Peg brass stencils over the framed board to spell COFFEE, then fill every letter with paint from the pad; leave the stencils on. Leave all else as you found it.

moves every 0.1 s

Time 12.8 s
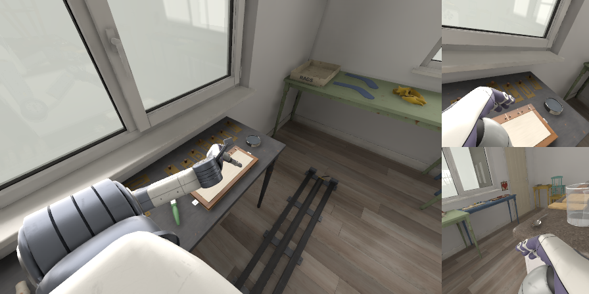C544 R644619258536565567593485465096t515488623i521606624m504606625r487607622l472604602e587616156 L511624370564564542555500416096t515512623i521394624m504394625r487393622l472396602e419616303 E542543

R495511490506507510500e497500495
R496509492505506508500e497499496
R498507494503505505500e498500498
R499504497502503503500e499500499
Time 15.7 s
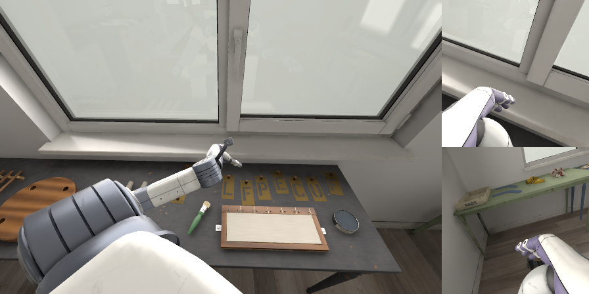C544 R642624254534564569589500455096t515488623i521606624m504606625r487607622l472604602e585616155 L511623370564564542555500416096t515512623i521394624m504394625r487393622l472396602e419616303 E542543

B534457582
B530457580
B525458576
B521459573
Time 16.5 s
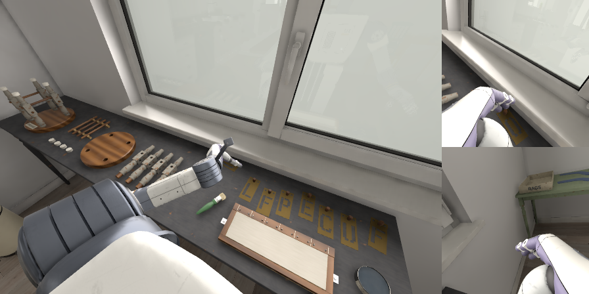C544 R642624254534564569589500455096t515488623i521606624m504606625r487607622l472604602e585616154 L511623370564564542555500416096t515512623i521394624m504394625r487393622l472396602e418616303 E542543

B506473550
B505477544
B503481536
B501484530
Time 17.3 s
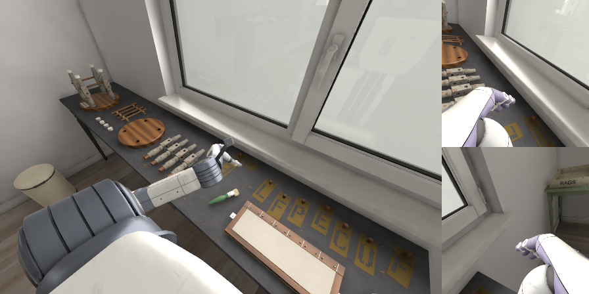C544 R642624254534564569589500455096t515488623i521606624m504606625r487607622l472604602e586616154 L511623370564564542555500416096t515512623i521394624m504394625r487393622l472396602e419616303 E542543

hold
hold
E488505
E462517
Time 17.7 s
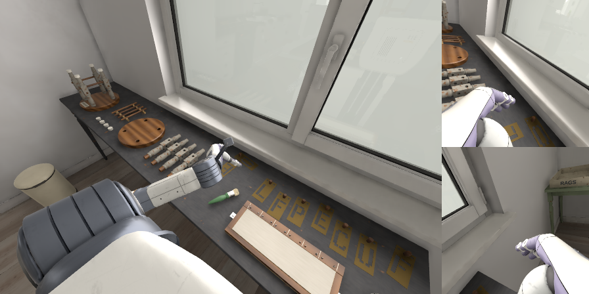C544 R642623255534564569590500456096t515488623i521606624m504606625r487607622l472604602e586616155 L510623371564564543556500417096t515512623i521394624m504394625r487393622l472396602e418616302 E541543

E428532
E400544
E387550
E394547
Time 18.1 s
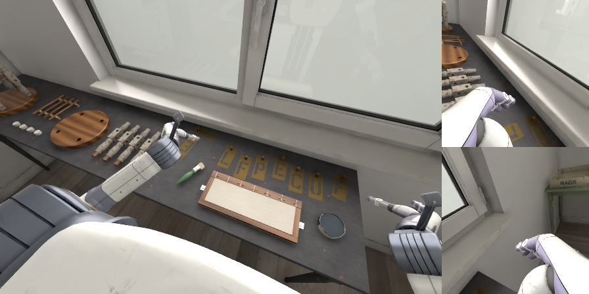C553 R623620306507564576600500491096t515488623i521606624m504606625r487607622l472604602e607613192 L459620366544564563582500442096t515512623i521394624m504394625r487393622l472396602e398613270 E520553

E418537
hold
L500500499
hold
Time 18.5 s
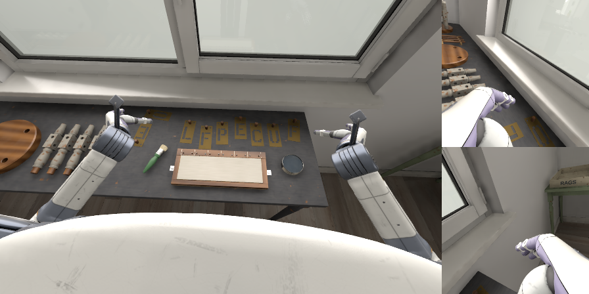C560 R598618339486564575598500519096t515488623i521606624m504606625r487607622l472604602e614610225 L423618351525564572594500467096t515512623i521394624m504394625r487393622l472396602e391610242 E505560

hold
hold
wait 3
Li499500500m500513500r500505501
Li497500500m500539491r500528499l501515506
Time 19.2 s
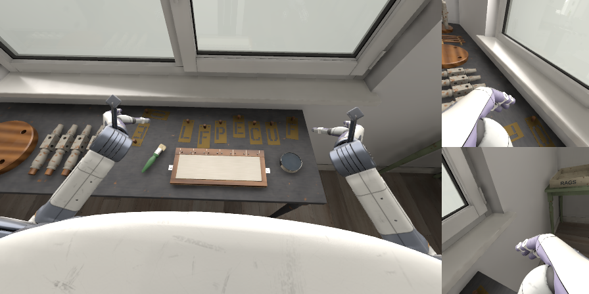C561 R597618339485564575598500520096t515488623i521606624m504606625r487607622l472604602e614610226 L422618351525564573595500468096t515512623i521394624m504397625r488394622l472396602e391610241 E504560

Li495500500m501556468r501560478l505546502
Li495500500m502545454r502557452l507562477
Lm502521461r504532448l506545454
Lr502506468l503516461
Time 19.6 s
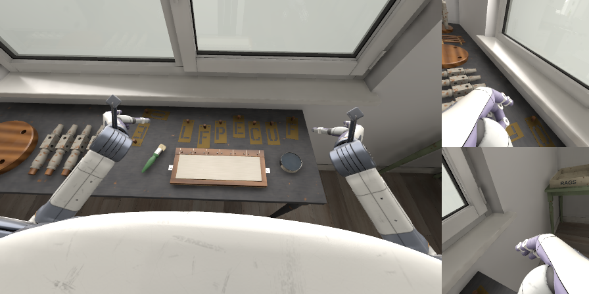C561 R597618339485564575598500520096t515488623i521606624m504606625r487607622l472604602e614610226 L422618351525564573595500468072t515512623i515395624m506456581r490460577l478461581e391610241 E504560

Lr500500489l500501479
Ll501499494
Ll501500497
hold
Ll500500499
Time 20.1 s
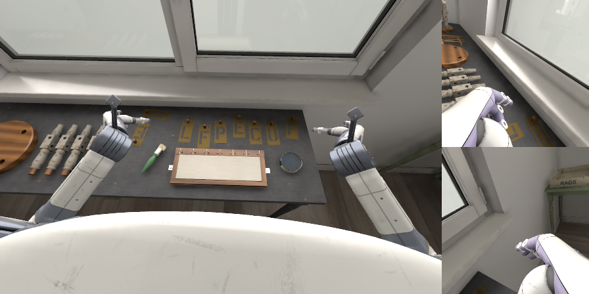C561 R597618339485564575598500520096t515488623i521606624m504606625r487607622l472604602e614610226 L422618351525564573595500468072t515512623i515395624m506456575r490460566l479461560e391610241 E504560

L499501500500499500500t500492502i500514502
L498503500500497500500t500488502i500517502
L497507500499494500500t500488501i500515501
L495512499499490500500t500490500i500511500
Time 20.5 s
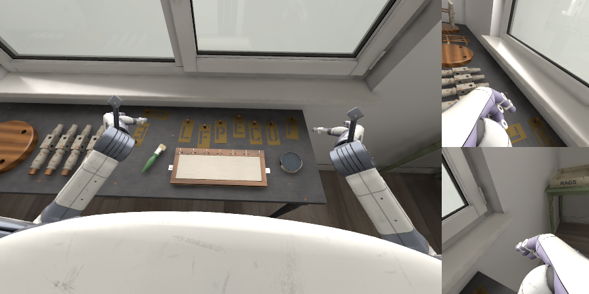C561 R597618339485564575598500520096t515488623i521606624m504606625r487607622l472604602e614610226 L421620351520565573596500474050t515500625i515412626m506456575r490460566l479461560e393612241 E504560

L494516498499487500500t500491500i500511500
L492518498499484501500t500490500i500511500
L491520499498483501500t500490500i500504500e523515508
L491522499498482500500t500491500i500505500e522513510
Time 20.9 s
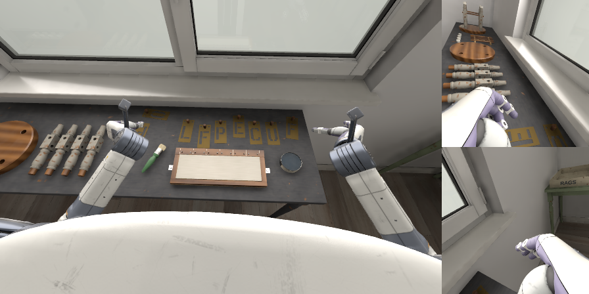C561 R597618339485564575598500520096t515488623i521606624m504606625r487607622l472604602e614610226 L417628350503566575600500496033t515488625i515423626m506457575r490460566l479461560e402618243 E504560

R500500500 L490521499498482500500t500491500
L490521498498482500500t500498499i501508499m500500499r500500499l500500499
L488523498498485500500i500501500r500499500
L484529498499491500500t500498500
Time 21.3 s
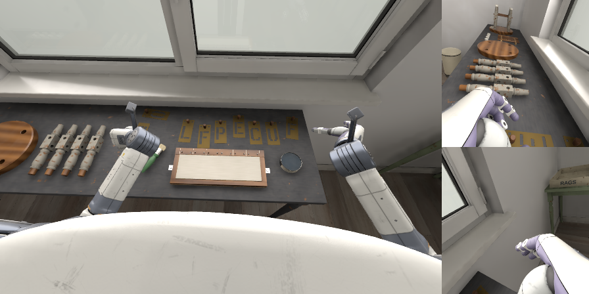C561 R597618339485564575598500520096t515488623i521606624m504606625r487607622l472604602e613610226 L412638349486568572598500519027t515484624i515428625m506457574r490460566l478461559e411623246 E504560

L480531498m500500501e495498490
L483526497l501500500
L489516498r500501500
L495508499
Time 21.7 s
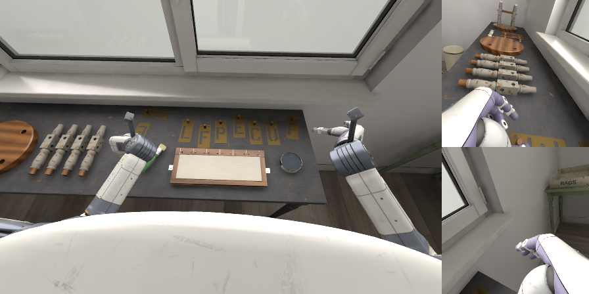C561 R597618339485564575598500520096t515488623i521606624m504606625r487607622l472604602e614610226 L406647348485568572598500521024t515480625i515426626m507457575r490460566l479461559e410622242 E504560

L499502500
hold
hold
L499507502t500494500i500506500
L499514505
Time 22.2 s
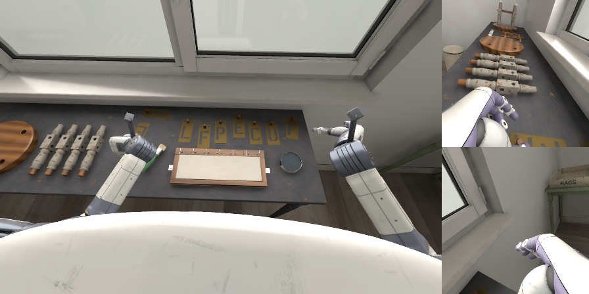C561 R597618339485564575598500520096t515488623i521606624m504606625r487607622l472604602e614610226 L405648349485568572598500521022t515479625i515428626m507457575r490460566l479461559e410623242 E504560

L499518506t500494500i500506500
L499518506t500495500i500507500
L498518504t499495500i500506500e502501504
L499518503500499499500t499495500i500507500e501501504
